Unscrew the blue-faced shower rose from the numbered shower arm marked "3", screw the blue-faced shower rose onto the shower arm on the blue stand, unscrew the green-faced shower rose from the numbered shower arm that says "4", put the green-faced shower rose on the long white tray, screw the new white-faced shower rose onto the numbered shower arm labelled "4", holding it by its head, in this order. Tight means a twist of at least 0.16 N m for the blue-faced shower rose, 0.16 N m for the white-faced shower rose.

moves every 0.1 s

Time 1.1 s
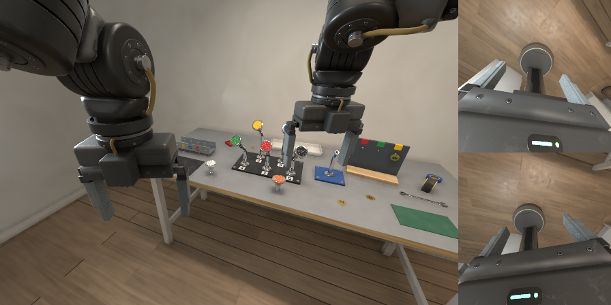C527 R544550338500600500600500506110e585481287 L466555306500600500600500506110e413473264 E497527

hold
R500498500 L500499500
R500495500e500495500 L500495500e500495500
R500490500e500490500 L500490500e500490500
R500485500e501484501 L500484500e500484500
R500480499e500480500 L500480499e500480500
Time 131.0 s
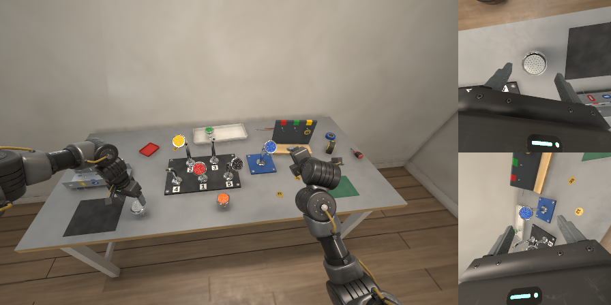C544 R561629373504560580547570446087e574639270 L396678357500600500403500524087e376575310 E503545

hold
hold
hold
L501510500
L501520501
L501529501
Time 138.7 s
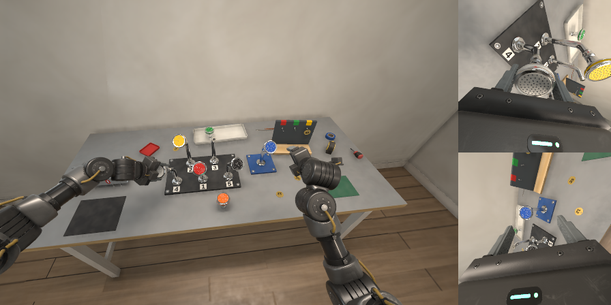C544 R561629374504560580547570446087e574639270 L424664388531575559555436554064e374603292 E503545

L499503502507527527500
L499503502508529528500
L499503502508531530500
L499503502508531530500
L498503503508531530500
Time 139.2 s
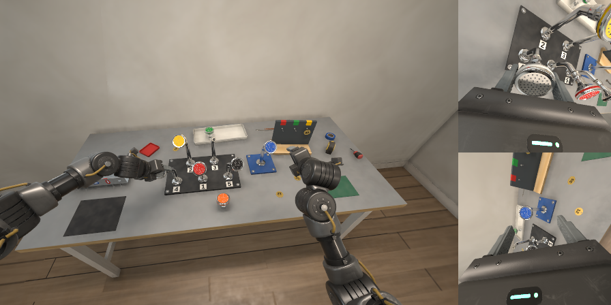C544 R561629374504560580547570446087e574639270 L423664388521580556594468510064e374597298 E503545

L498503503508531530500
L498503503508531530500
L498503503508531530500e502487511
L498502503508531530500
L498502504508531531500
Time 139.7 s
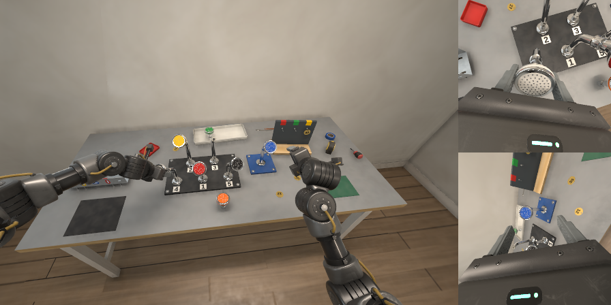C544 R561629374504560580547570446087e574639270 L423664388510581558590517460064e374591302 E503545

L498502504508531530500
L499502504508531530500
L499502504508531530500
L499502504508530530500
L499501504508530530500
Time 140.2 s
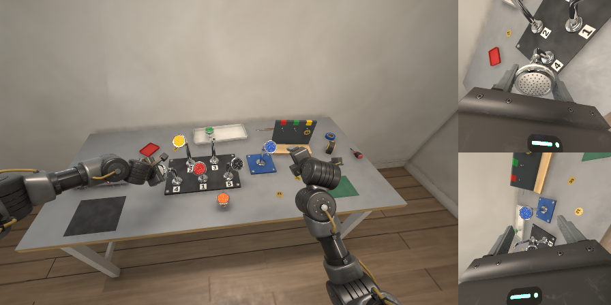C544 R561629374504560580547570446087e574639270 L422664388503576565542558431064e374587304 E503545

L499501504508530530500e501490506
L499500504508531531500e500488506
L499499503508531531500e500488506
L500498502508531531500
L500498501508530530500
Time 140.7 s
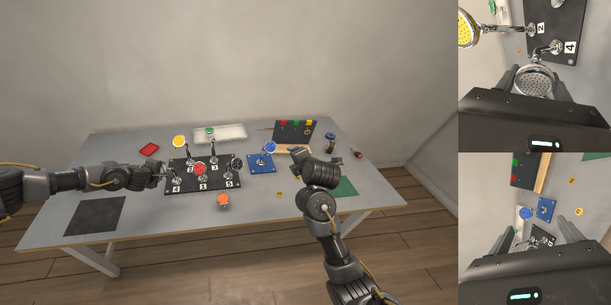C544 R561629373504560580547570446087e574639270 L422663389503568573473571435064e373582305 E503545

L500497500508530530500
L500496499508528528500
L500496499505519520500
hold
hold
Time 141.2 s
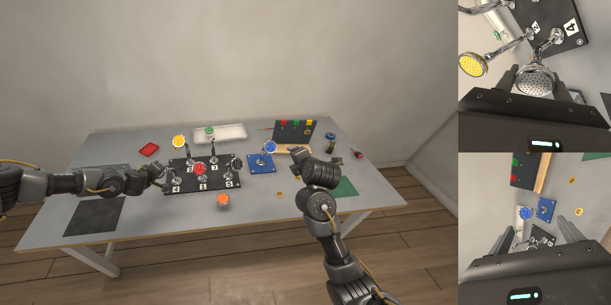C544 R561629373504560580547570446087e574639269 L422663388507563577434561456064e373579306 E503545

hold
L500499499500500500500
hold
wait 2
L500499500
hold
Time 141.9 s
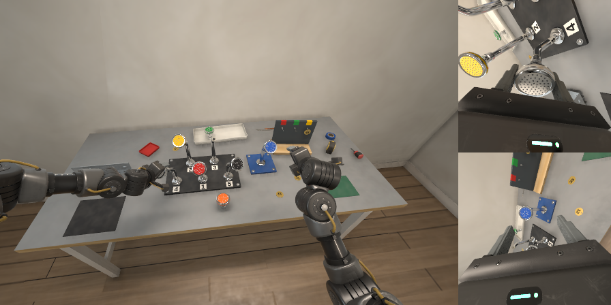C544 R561629373504560580547570446087e574639270 L422663389507563577434561456064e373579306 E503545

hold
hold
L500499499500500500510
L499499499
L499498498499498497500
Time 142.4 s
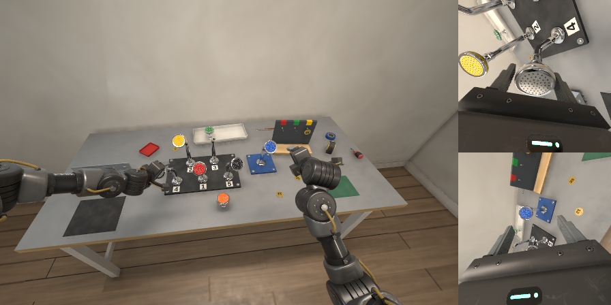C544 R561629373504560580547570446087e574639270 L422662389507563578434561456074e373579306 E503545

L500499497496486482500
L501500498493473464500
L501501499491464453500e493513488
L500502499489462450500
L501501499488461450500
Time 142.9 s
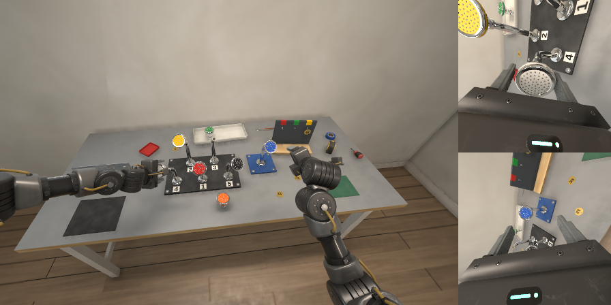C544 R561629373504560580547570446087e574639270 L423662388512567573507573432074e370583302 E503545

L502501499487461451500
L502501499486460452500e498511492
L501501499486459453500
L501500499486457454500
L501500499487456455500
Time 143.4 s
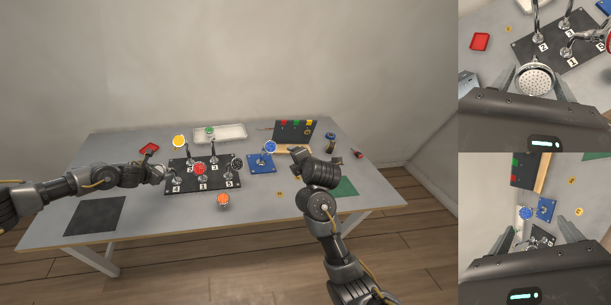C544 R561628373504560580547570446087e574639270 L423663388518571568589519457074e369589297 E503545

L501500500488456456500
L500500500489455457500e502515491
L500500500489455457500
L500500500488455457500
L500501500488456457500
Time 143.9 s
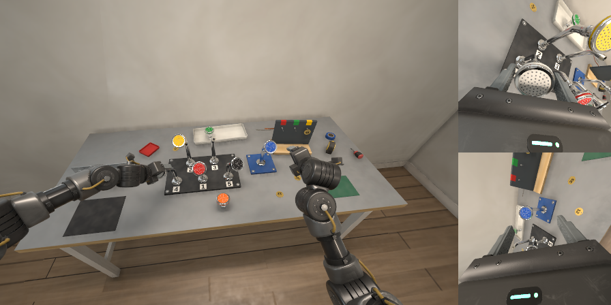C544 R561629373504560580547570446087e574639270 L423663388518571568582451530074e370597293 E503545

L500500500489458459486e505516492
L500500500493469471500
L500499500497487488500
L500499500503513512500
L500500500508533531500
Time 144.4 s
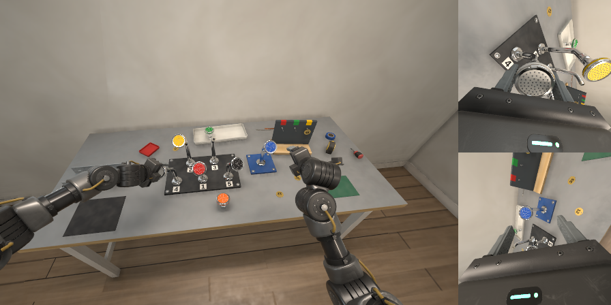C544 R561629373504560580547570446087e574639270 L423663388518571568561437549064e372601291 E503545

L500500500512544543500
L500500500512546545500e495480511
L500500500512547546500
L500500500512547546500
L500500500512546545500
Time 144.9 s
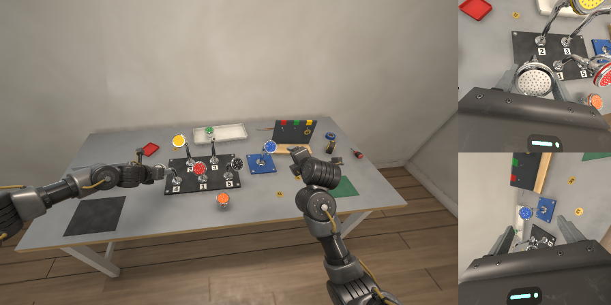C544 R561629373504560580547570446087e574639270 L423663388518570569597500475064e370593295 E503545

L500500500512546545500e499482511
L500500500512546545500
L500500500512546546500
L500500500512546545500
L500500500512546545500
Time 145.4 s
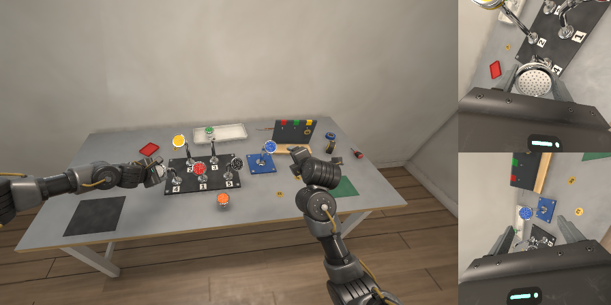C544 R561628373504560580547570446087e574639270 L423663388518570569530562428064e369585300 E503545

L500500500512547545500e503481512
L500500500512547546500
L500500500512546545500
L500500500512547546500
L500500500512547546500e507482513
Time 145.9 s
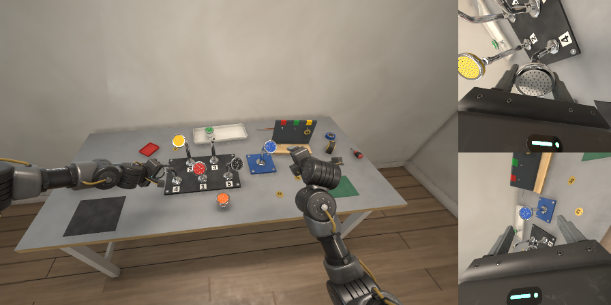C544 R561629373504560580547570446087e574639270 L423663388518570569431559458064e371577305 E503545

L500500500512547546500
L500500501512546545500
L500500501512547546500e506489508
L500500501512546545500e503494504
L500500501512546545500e501499501
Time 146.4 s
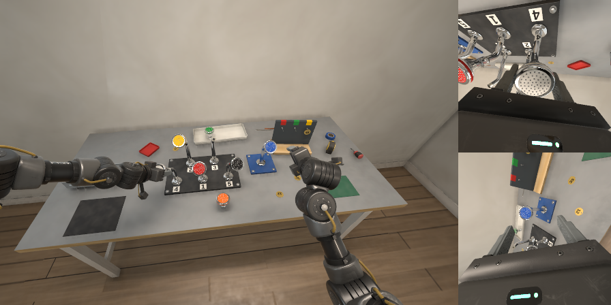C544 R561629374504560580547570446087e574639270 L423663388519571568406492534064e374571310 E503545

L500500501512546545500e500500500
L500500501512544543500e501499501
L500499501508529529500
L500499501504514514500
hold
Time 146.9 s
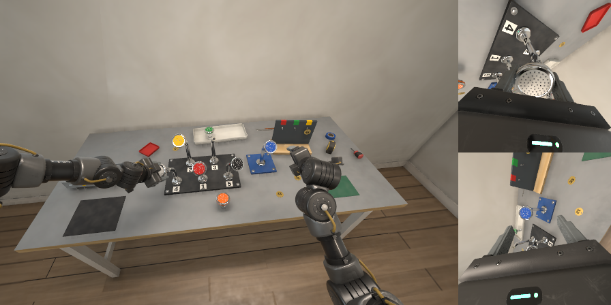C544 R561628373504560580547570446087e574639270 L423663388518571568447449568064e374570310 E503545

hold
hold
L500499501500499500510
L500499501499497497500
L500500500496482483500
L500501499491467468500
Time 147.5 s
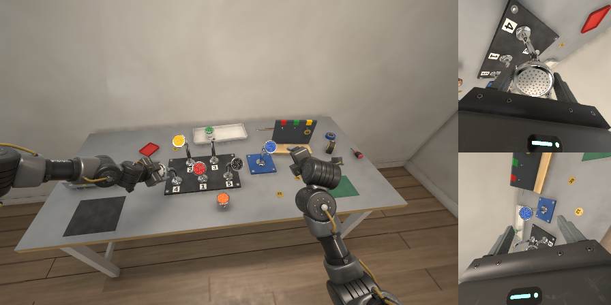C544 R561629373504560580547570446087e574639270 L423663388518571568440453565074e374571310 E503545

L500501499489456457500
L499500500488454455500
L500500499488453455500
L500499500488453455500
L501500500488453455500
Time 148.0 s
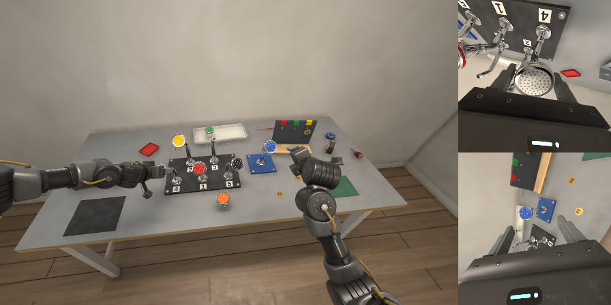C544 R561628373504560580547570446087e574639270 L423663388518571568403523503074e371580304 E503545

L500500500488453455500e497515490
L500500500488454455500
L500499500488454455500
L500500499488453455500
L500499500488453455500
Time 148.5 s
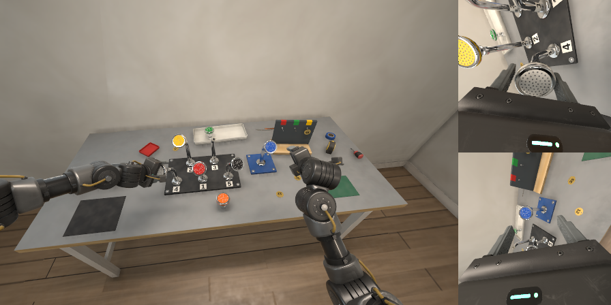C544 R561629373504560580547570446087e574639270 L423663388518571568467570437074e370588299 E503545

L500500500488453455500e501515491
L500500500488454455500
L500500500488453455500
L500501499488453455500
L501500500488454456500
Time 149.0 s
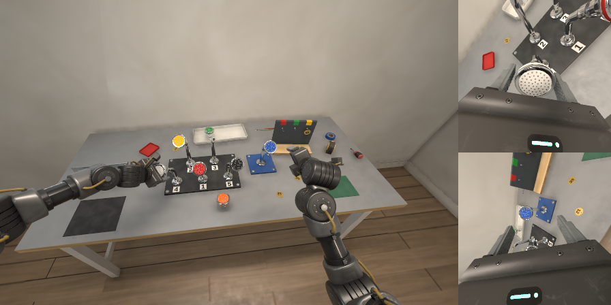C544 R561629373504560580547570446087e574639270 L423663388518571569567542439074e370596294 E503545

L501500500488454455500e504517491
L500499500488454455500
L500500500488454455500
L500500500488454455500
L500500500488453455500
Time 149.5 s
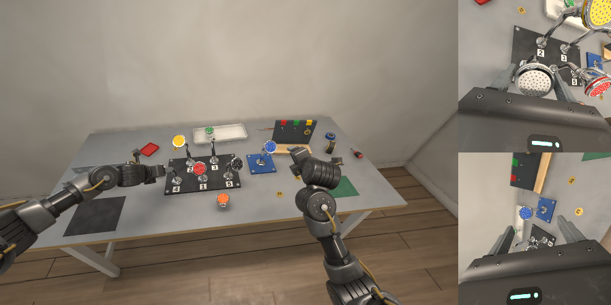C544 R561629373504560580547570446087e574639270 L423663388518571568595470506074e373605289 E503545

L500499500488453456500e510520490
L501500500489456458486
L501500500492470471500
L500500500497487488500
L500499500504512512500
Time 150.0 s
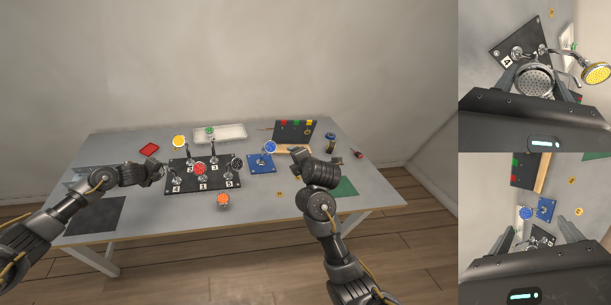C544 R561629373504560580547570446087e574639270 L423663388518571568548433557065e377612286 E503545

L500499500509532531500
L500499500511544542500
L500499500512547545500e488476512
L500500500512547545500
L500500500512547546500
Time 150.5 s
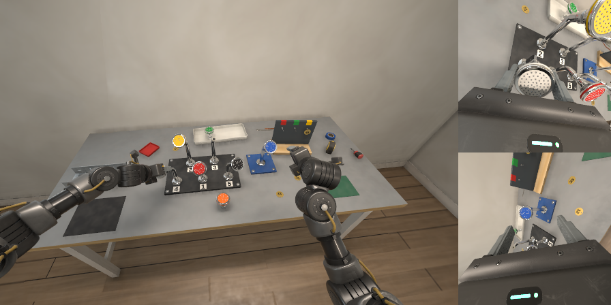C544 R561629374504560580547570446087e574639270 L423663388518570569597477498064e373604290 E503545

L500500500511546545500
L500500500512547546500
L500500500512547545500e495479512
L500500500512546545500
L500500500512546545500
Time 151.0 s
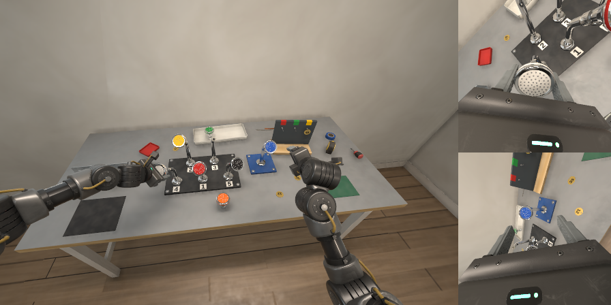C544 R561629374504560580547570446087e574639270 L423663388518570569559548435064e370595295 E503545

L500500500512547546500
L500500501512547546500
L500500501512547546500
L500500501512547546500e501481512
L500500501512547546500
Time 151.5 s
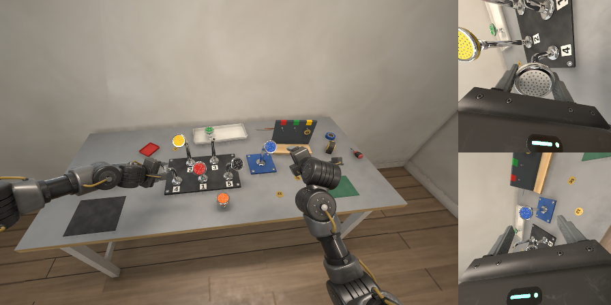C544 R561628374504560580547570446087e574639270 L423663389518570569456568442064e370587300 E503545

L500500501512546545500
L500500501512546545500
L500499501512546546500
L500499501512546546500e506481513
L500499501512546545500
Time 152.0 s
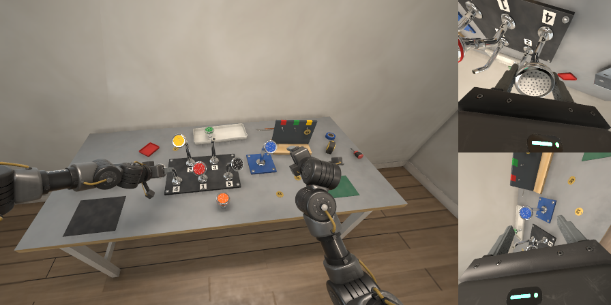C544 R561629374504560580547570446087e574639270 L423664388518571568403522503064e371579305 E503545

L500499501512547545500
L500499501512546545500
L500499501511543543500
L500499501508529529500e508486511
L500499501504513513500
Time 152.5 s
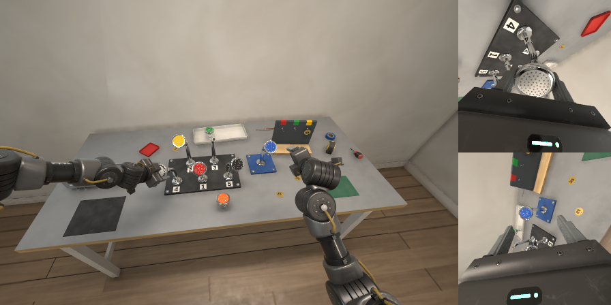C544 R561629373504560580547570446087e574639270 L423664388518571568444450567064e375571310 E503545

hold
hold
hold
L500499501500499500510
L500499501499497497500
